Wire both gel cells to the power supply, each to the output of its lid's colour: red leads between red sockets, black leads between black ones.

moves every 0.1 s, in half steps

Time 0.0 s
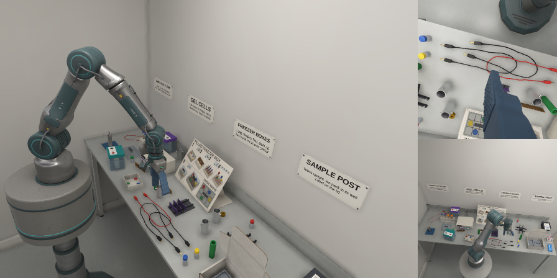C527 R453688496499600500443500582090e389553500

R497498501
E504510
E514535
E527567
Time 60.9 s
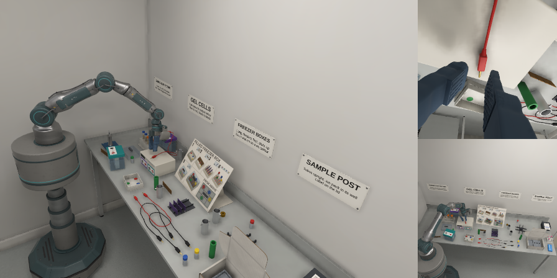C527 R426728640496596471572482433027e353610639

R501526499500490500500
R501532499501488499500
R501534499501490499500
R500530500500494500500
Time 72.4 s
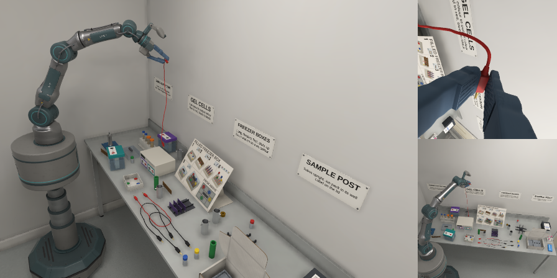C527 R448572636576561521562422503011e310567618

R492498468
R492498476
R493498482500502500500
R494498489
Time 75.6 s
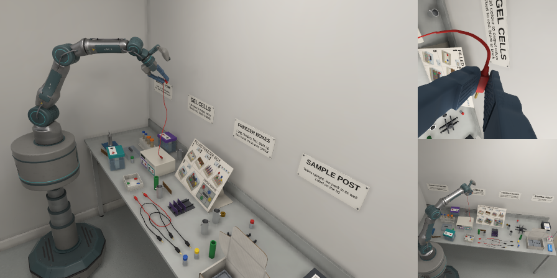C527 R449600629561573529576435503011e315570614

R490598522516488520500
R490596532518488519500
R491596539520490518500
R488590549520490516500
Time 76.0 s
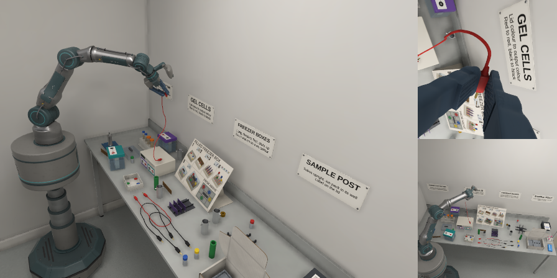C527 R448624636546577544585447502011e322574613

R486586554522488517500
R485582564524488516500
R484578570527490515500
R483574576527492515500
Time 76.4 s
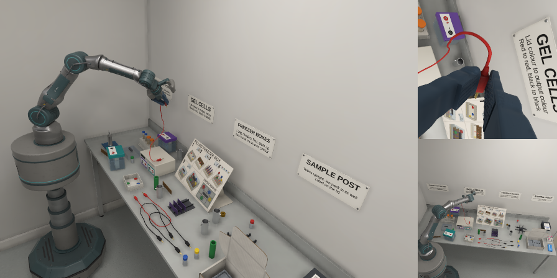C527 R446641647535573559590456501011e329579614

R481572578526492516500
R480572580529492514500
R480568580529494513500
R481566580529496513500
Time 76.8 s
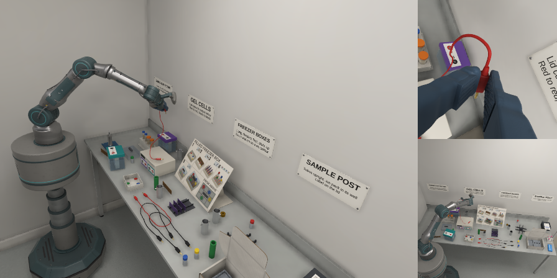C527 R442657664523563574594467498011e338586617

R482564583529498515500
R482566583527500514500
R481564582526500511500
R481562580526502511500
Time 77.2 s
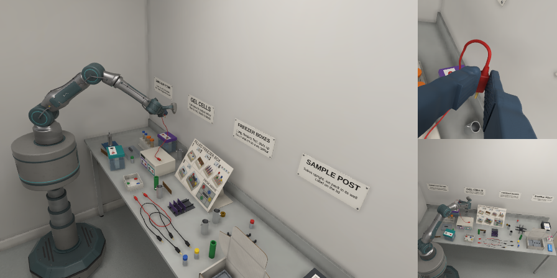C527 R439672682517549586597478494011e346595622

R481562580523502512500
R483566581522504511500
R485566579518504509500
R485566573516506508500
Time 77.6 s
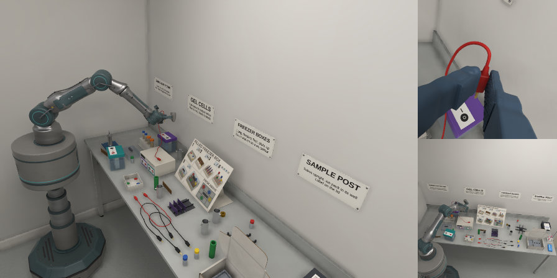C527 R436687700515535593599488489011e353606630

R486566564513506505500
R485566556511504504500
R486564550509504506500
R488560541
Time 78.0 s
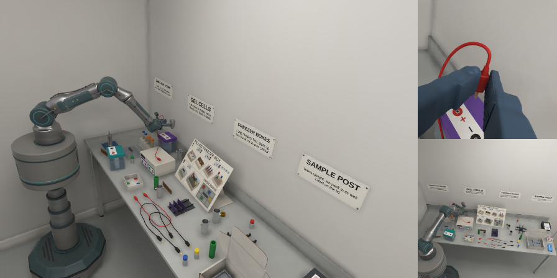C527 R434703714517526595599494484011e357618638

R489554533504502502500
R490544525
R491538518502502500500
R494530510
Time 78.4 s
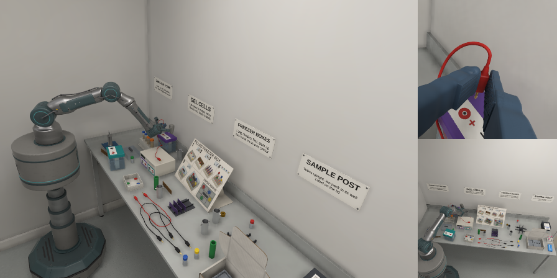C527 R432713720517525595599496483011e360626642

R494524504
R496516502
R498508500
R498502500
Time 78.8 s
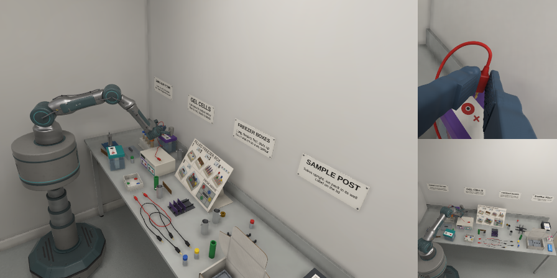C527 R432719721518524595598496483011e361629643

hold
hold
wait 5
R496504500
R494512500
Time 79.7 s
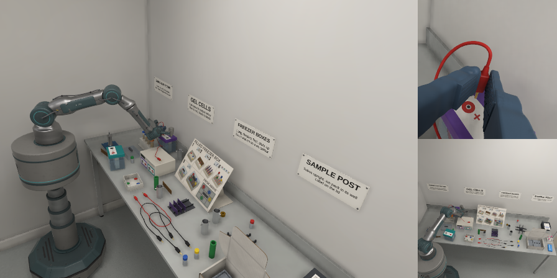C527 R432720721518524595598496483011e361630643

R492520502
R492522502498500500500
R492520502
R494516502
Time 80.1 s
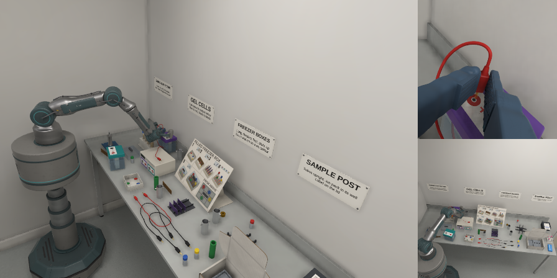C527 R431724721518525595598496483011e362633643

R496514500
R496514500
R498512500
R496510500
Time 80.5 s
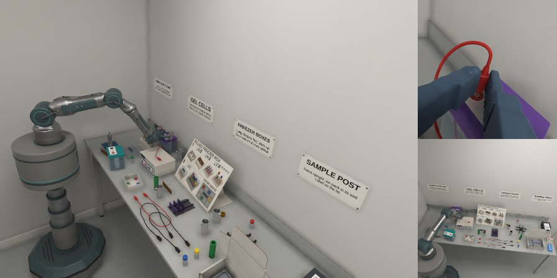C527 R431728721518525595598496483011e362636643

hold
hold
hold
R496516500
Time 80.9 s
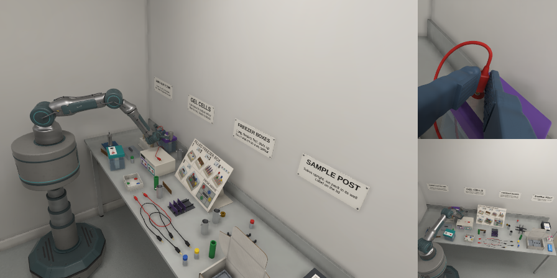C527 R431728721518525595598496483011e362637643

R496528500
R496526500
R496516502
hold
hold
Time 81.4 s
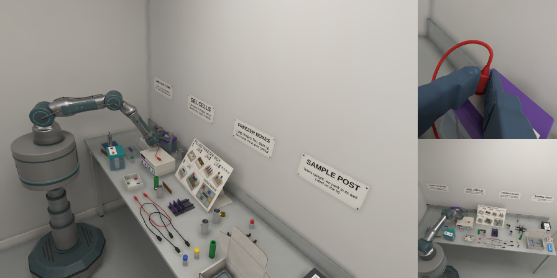C527 R431730721518524596598495483011e363640643

R494508502
R494502502496500502510
R494500502498500502508
hold
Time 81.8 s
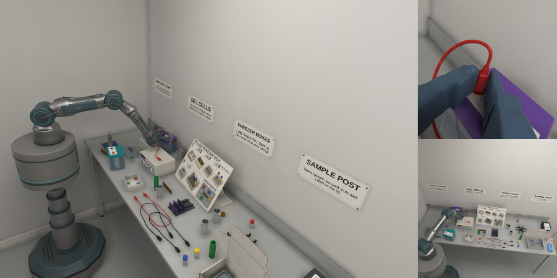C527 R431730721518525595598496483020e363639643

hold
hold
R496496500
R498496500
R498494494
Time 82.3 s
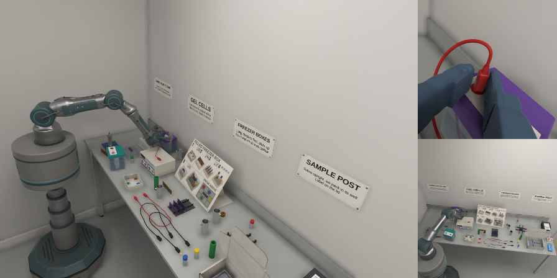C527 R431730721518525595598496483019e363638643

R496492486
R494486470
R492478458
R491468452
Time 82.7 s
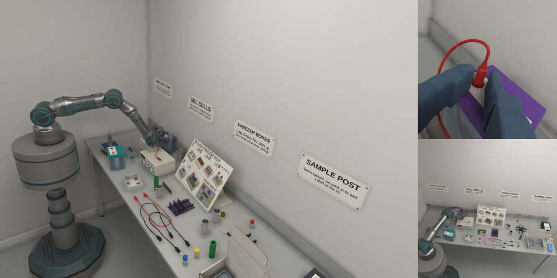C527 R431728715518525595598496483019e363635640

R489464450
R488468462
R490476476
R494488490
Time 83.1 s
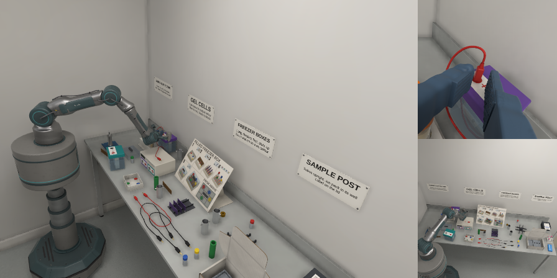C527 R429722707518525595598496482019e362628635

hold
hold
hold
R494494496496498498500
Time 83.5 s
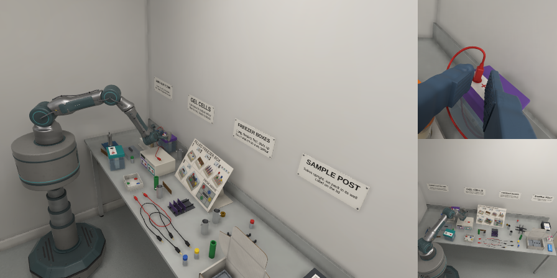C527 R429722706517525595598496483019e362628634

R490492492490496498500
R486486486484492500500
R483484479478488499500
R482482471470486496500
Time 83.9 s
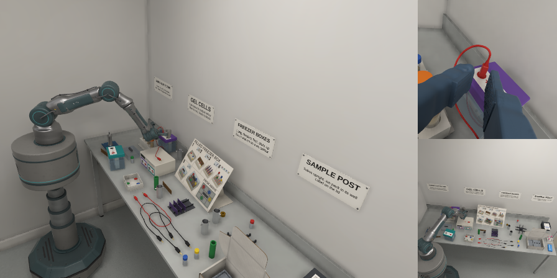C527 R427720703513535593599494489019e360622633

R479480464466486495500
R476478463465486492500
R477480462465486491503
R478480463463486491500
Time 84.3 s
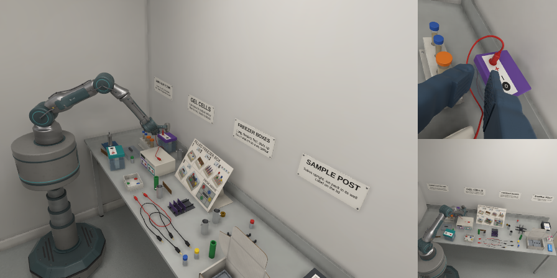C527 R423716695506556582599487501019e354609631

R481478463463486490500
R480478464464486489500
R479478463466486488500
R480476462467486486500
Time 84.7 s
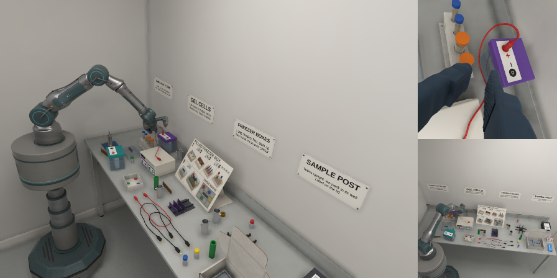C527 R419711686504577564597480517022e347598631

R479478461465486486500
R481476461465486485500
R482476460467486485500
R481474459468484484500
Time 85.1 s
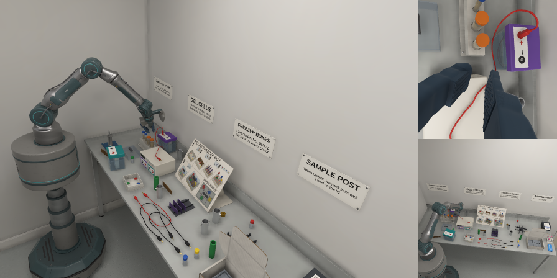C527 R416707677508589544591475533022e339589632

R480474457468484483503
R479472458469484482500
R480470454468484483500
R479466450469484482500
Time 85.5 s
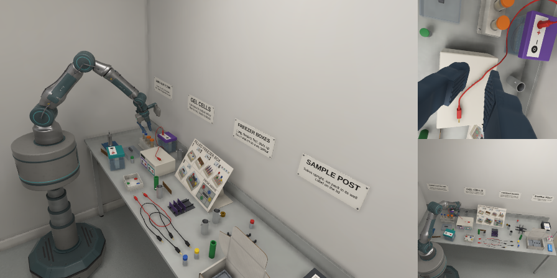C527 R412701667517596524583473550025e329581632

R477468450470486481500
R477478453475486483500
R481492457479488485500
R487510468486492489500
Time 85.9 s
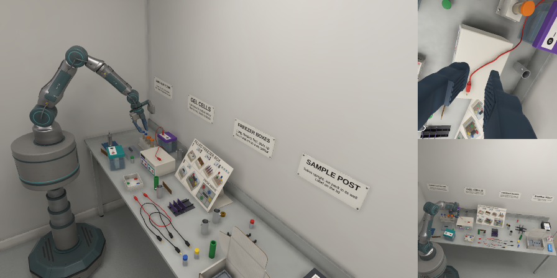C527 R408698657527596510573472562025e321574631

R489522481492496494500
R493526489
R495520496
R496510499
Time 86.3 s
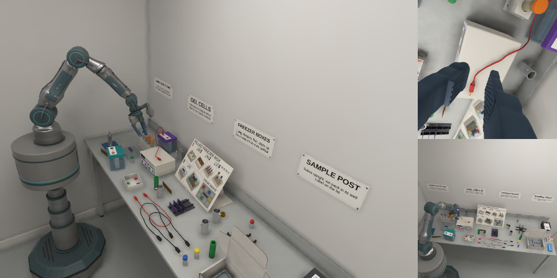C527 R408703656529595509572473563025e322575631

hold
hold
hold
R505502494497500500500
R515506489496500499500
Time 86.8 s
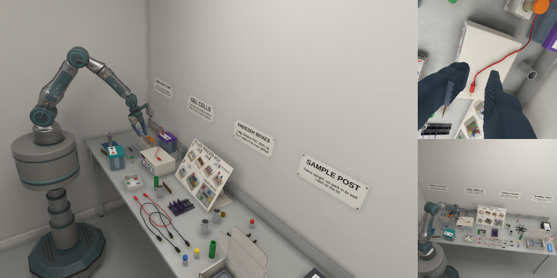C527 R408703655529595508572473563025e322575632

R528514479491500498500
R538520467488500498500
R554526454484502497500
R563532446481502495500
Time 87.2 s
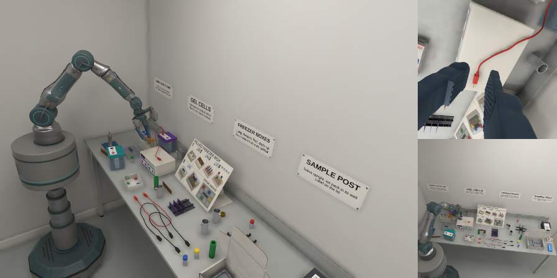C527 R415707650529596502572477565025e330580632

R567536444482502493500
R563536446482502493500
R553540455485502493500
R541544466491500492500
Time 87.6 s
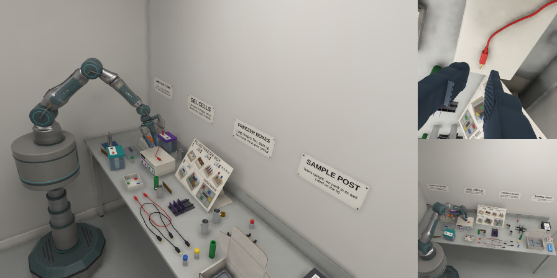C527 R429715638532594489572483567025e340590631

R525544479495500493500
R512538489497500495500
R501528496
R497518500
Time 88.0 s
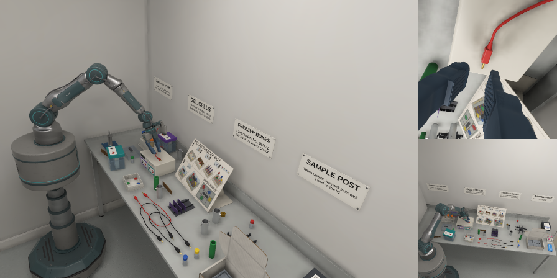C527 R435726634536592486572483567025e346597631

hold
hold
R497496500
hold
R497498500
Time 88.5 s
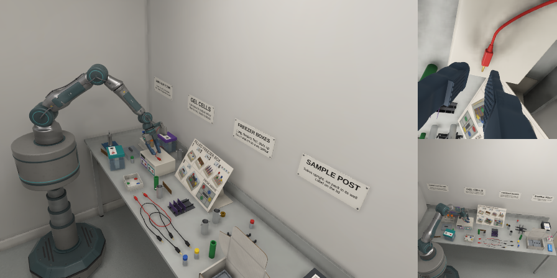C527 R434727634536592486572482567025e346597631

R497504503
R499514504
R501526508500502500500
R503534513
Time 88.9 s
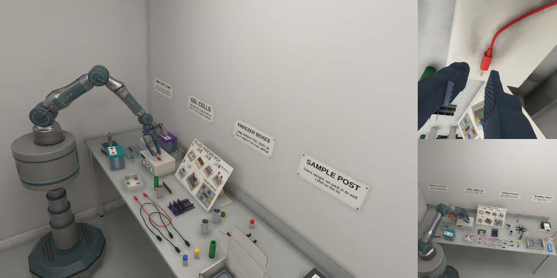C527 R435730635535592486572483567025e348600632

R501534511500502500500
R499530507
R499524502500500500500
R497520500
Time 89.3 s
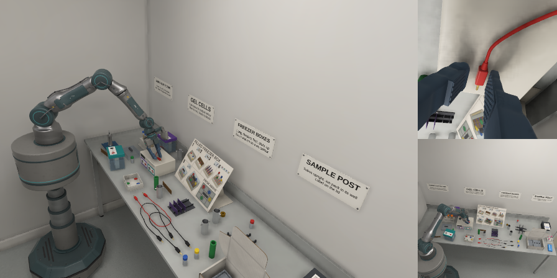C527 R436738636535593485573483566025e351605634

R497512500
R497506500
hold
hold
